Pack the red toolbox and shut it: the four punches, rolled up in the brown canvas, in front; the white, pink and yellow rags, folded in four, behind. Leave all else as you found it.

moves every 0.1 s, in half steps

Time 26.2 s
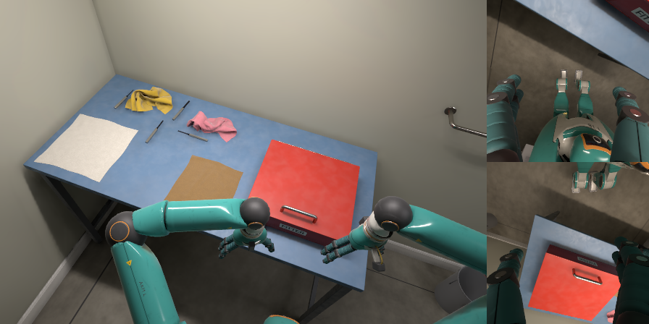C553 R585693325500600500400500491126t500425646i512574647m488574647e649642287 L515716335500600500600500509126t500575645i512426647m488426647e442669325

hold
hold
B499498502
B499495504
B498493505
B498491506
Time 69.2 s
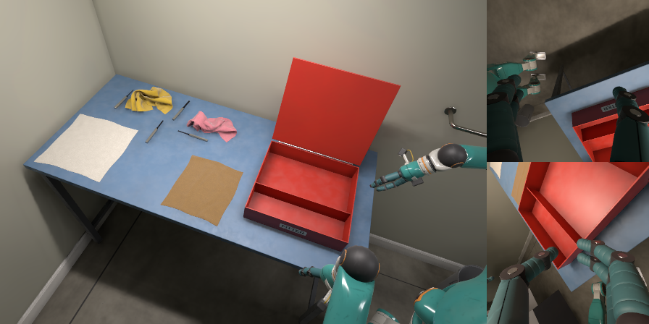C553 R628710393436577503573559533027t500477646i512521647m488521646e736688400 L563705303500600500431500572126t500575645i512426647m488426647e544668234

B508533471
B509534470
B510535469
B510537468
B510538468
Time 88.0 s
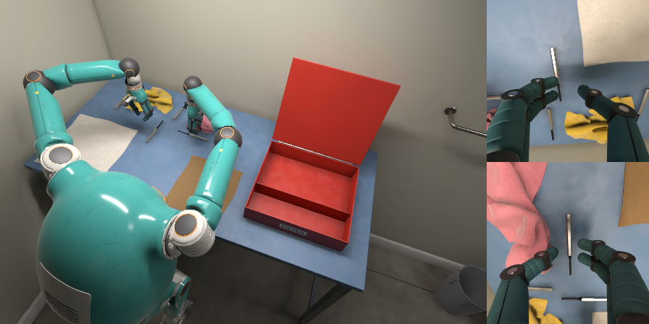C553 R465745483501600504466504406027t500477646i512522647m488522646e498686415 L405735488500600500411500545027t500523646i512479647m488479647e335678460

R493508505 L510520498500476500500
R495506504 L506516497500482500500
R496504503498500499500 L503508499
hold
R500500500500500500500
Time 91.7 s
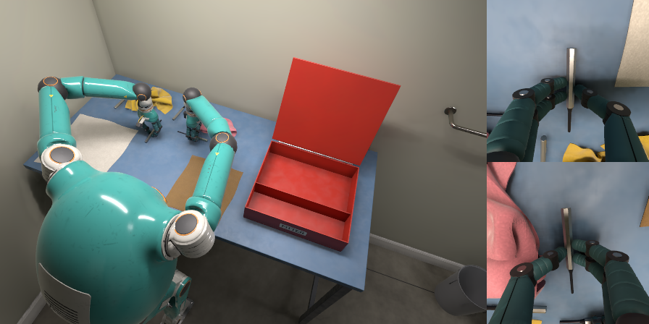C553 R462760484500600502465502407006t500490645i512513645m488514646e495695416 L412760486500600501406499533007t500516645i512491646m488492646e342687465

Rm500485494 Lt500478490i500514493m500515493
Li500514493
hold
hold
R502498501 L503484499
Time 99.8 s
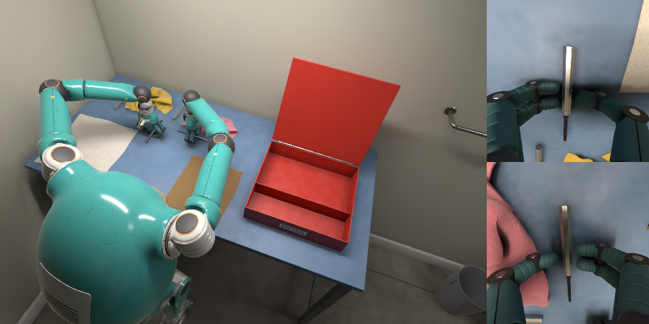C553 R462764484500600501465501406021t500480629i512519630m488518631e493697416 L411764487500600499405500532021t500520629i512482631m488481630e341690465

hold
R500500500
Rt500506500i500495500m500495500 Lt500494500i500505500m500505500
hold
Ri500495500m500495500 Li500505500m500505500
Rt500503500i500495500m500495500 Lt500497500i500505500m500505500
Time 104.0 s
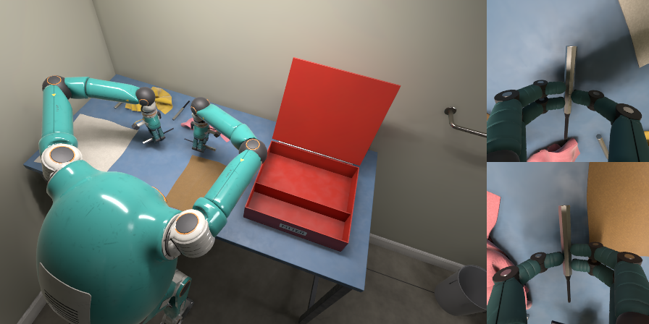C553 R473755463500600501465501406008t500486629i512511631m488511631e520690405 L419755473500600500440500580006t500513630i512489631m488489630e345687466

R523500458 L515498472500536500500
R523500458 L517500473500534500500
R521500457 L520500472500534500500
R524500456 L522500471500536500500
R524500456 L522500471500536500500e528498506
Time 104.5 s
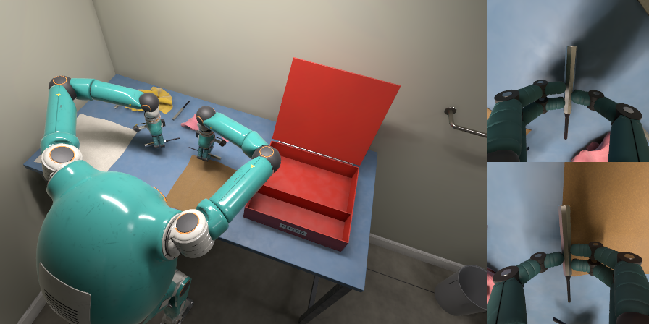C553 R479755451500600501465501406008t500486629i512511631m488511631e530689397 L424755466500600500469500595006t500513630i512489631m488489630e350688468

R523500458 L522500471500536500500
R523502458 L522500471500536500500
R523502458 L522502471500534500500
R523500458 L522500471500534500500
R522506459 L522500471500536500500
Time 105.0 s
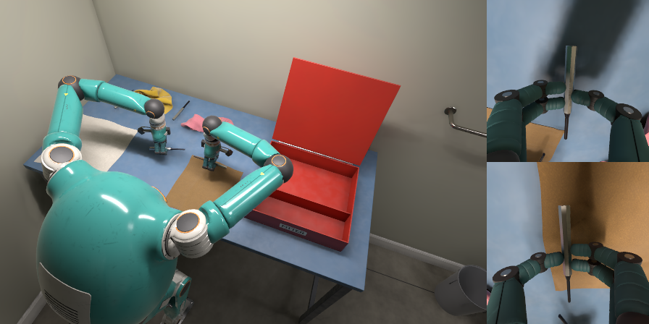C553 R485755440500600501465501406008t500486629i512511630m488511631e539688388 L430755458500600500502500600006t500513630i512490631m488489630e357688470

R520514463 L522500471500534500500
R513524475 L520500475500532500500
R506530489 L519500476500530500500
R502530496 L515500481500524500500
R500522500500498500500 L509500487500516500500
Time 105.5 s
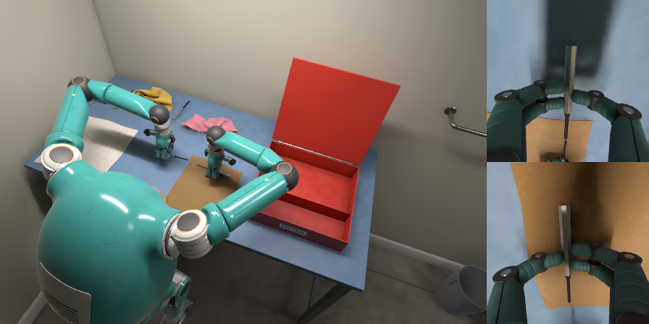C553 R488761434500600500465500406008t500486629i512511630m488511631e542691384 L436756451500600500531500595006t500513630i512490631m488489630e364689471

R500512500 L505500491500508500500
R500504500
L500498500
hold
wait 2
Rt500502499i500498499m500498499
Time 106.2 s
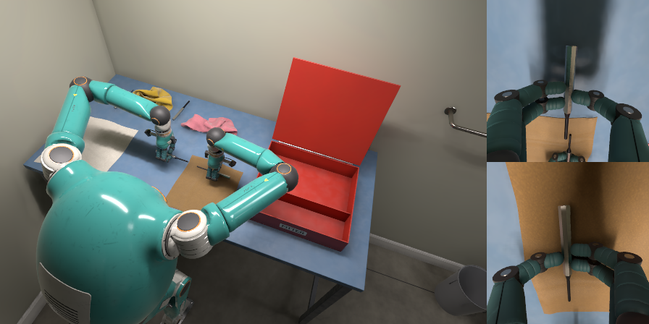C553 R488763434500600500466500406008t500486629i512511630m488511631e542692384 L436756450500600500534500594006t500513630i512490631m488489630e365690471

Rt500501500i500499500m500499500
Rt500498500i500502500m500502500
Rt500497500i500503500m500503500
Rt500496500i500504500m500504500
Rt500495500i500506500m500507500
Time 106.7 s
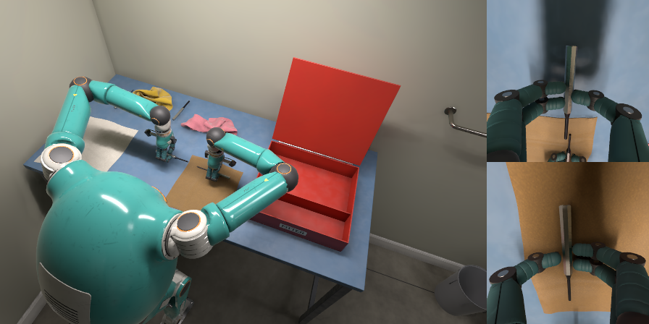C553 R488763434500600500466500406015t500482630i512515631m488514631e542692384 L436756450500600500534500594006t500513630i512490631m488489630e365690471

Rt500497500
Ri500504500
Lt500495497m500503500
hold
hold
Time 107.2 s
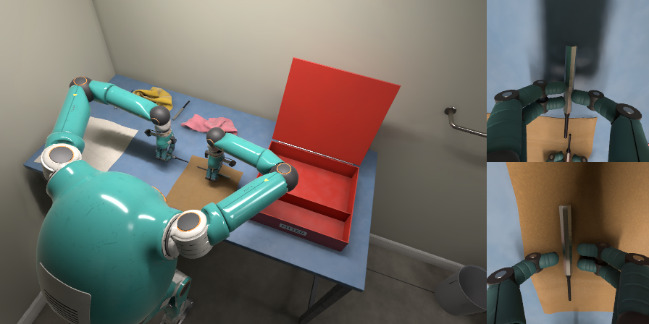C553 R488763434500600500466500406023t500480630i512519631m488519631e542692384 L436756450500600500534500594006t500513630i512489631m488490631e365690471

hold
R500484500 L516500495500502500500
R500468500 L533500488
R503452499500502500500e500468496 L548500482e554498501
R508446498 L555500477
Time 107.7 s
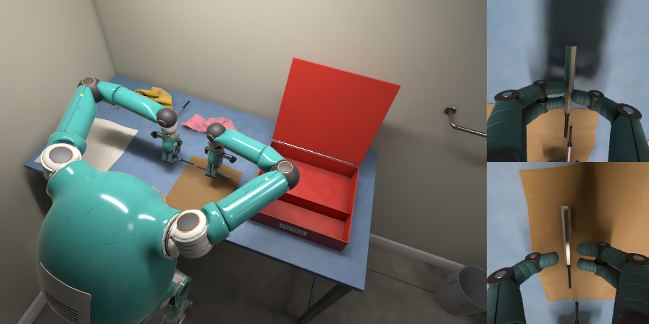C553 R488755434500600501465500406023t500480630i512519631m488519631e542689383 L444756447500600500535500594006t500513630i512489631m488490631e372690471

R519444494 L561500476
R531450489 L562500477
R540454489 L561500478
R544458490 L560500477
R545458488 L561500476
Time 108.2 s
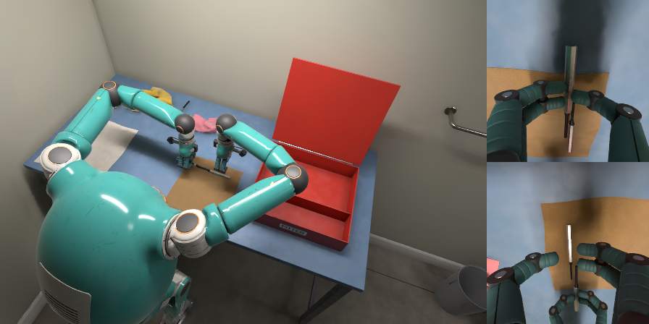C553 R498742431499600501465500406023t500480630i512519631m488519631e546681376 L461756441500600500535500594006t500513630i512489631m488490631e390691469

R543460487498500499500 L560500477500502500500
R543458487 L562500477
R543458487 L560500477i500503499m500503498
R541462488 L553504481
R535466489 L543510482
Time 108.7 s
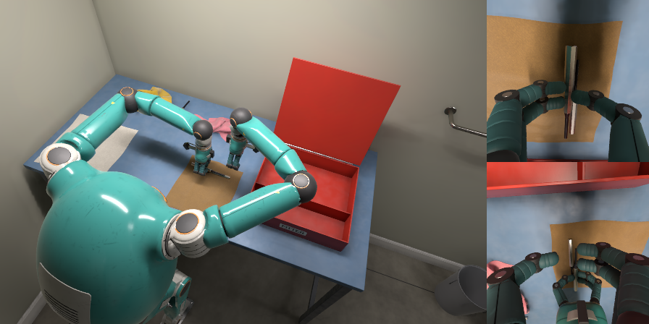C553 R509731428499600500465500406023t500480630i512519631m488519631e550677366 L476757435499600500536500593006t500513630i512489631m488490631e406693464

R529472493 L526518489
R521480495 L510522498
R511490497 L500516500
R503496499
L500500500
hold
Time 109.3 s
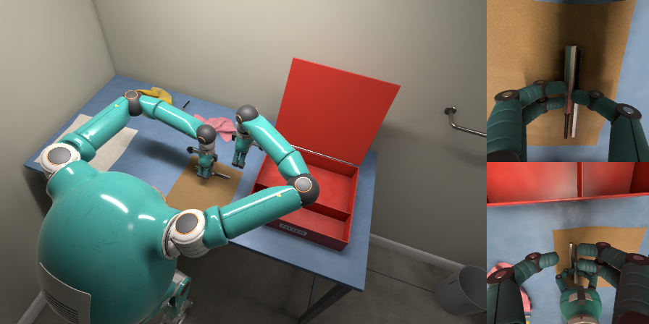C553 R513728427500600500465500406023t500480630i512519631m488519631e551675363 L479761434500600500536500593006t500513630i512489631m488489631e410695462

Lt500497498i500502499m500502499
Lt500499499i500501499m500501499
Lt500501500i500499500m500499500
Lt500502500i500498500m500498500
Lt500504500i500496500m500496500
Lt500507500i500492500m500492500
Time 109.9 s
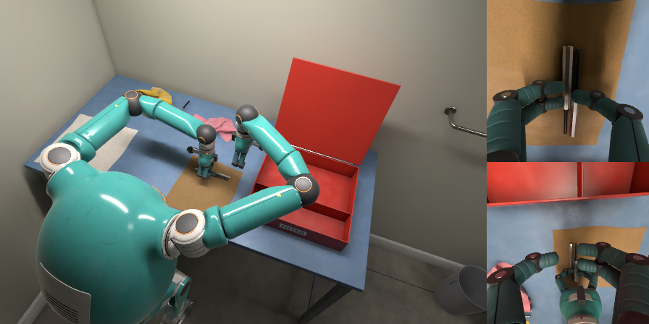C553 R513728427500600500465500406023t500480630i512519631m488519631e551675363 L479760434500600500536500593010t500515630i512488631m488488631e410695462

hold
hold
hold
hold
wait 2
L496476503
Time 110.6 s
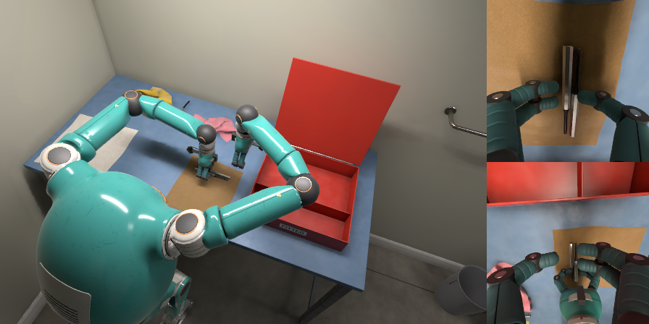C553 R513728427500600500465500406023t500480630i512519631m488519631e551675363 L479760434500600500536500593023t500521630i512481631m488481631e410695462

L494452508498500499500
L484446526498508499500
L474454545500520500500
L469470558500528500500
L464484567502534501500
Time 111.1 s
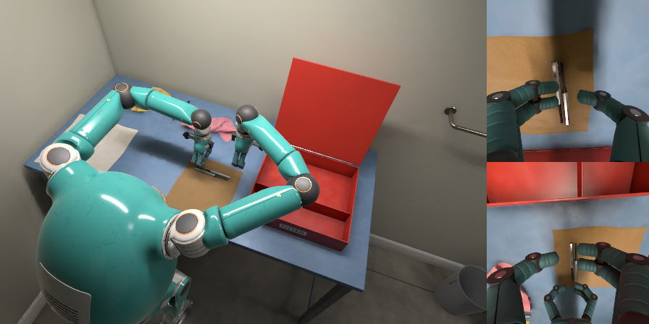C553 R513728427500600500465500406023t500480630i512519631m488519631e551675363 L474749443500600500547500588023t500521630i512481631m488481631e402689465

L462490571502536501500
L464488572500536500500
L465490570500534500500
L464490572502534501500e454486510
L464490572503536499500e460486508
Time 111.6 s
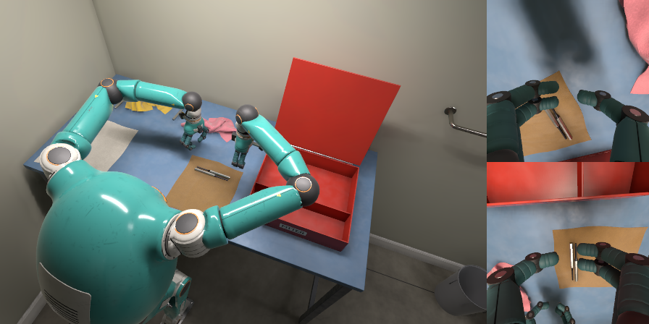C553 R513728427500600500465500406023t500480630i512519631m488519631e551675363 L463746462500600500573500568023t500521630i512481631m488481631e389688469

L464488572503536499500e462496507
L463490569502534501500e463498505
L463490569502534501500e469498504
L464490572502536501500
L465490570500536500500
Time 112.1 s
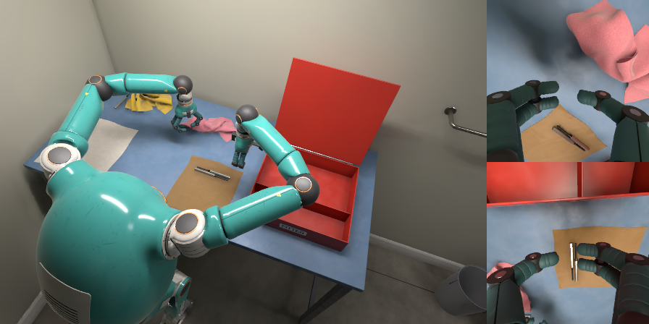C553 R513727427500600500465500406023t500480630i512519631m488519631e551675363 L453743482500600501592499540023t500521630i512481631m488481631e379687470

L468492569501536498500
L471496566503536499500
L478500563502536501500
L481502560502536501500
L481504560502536501500
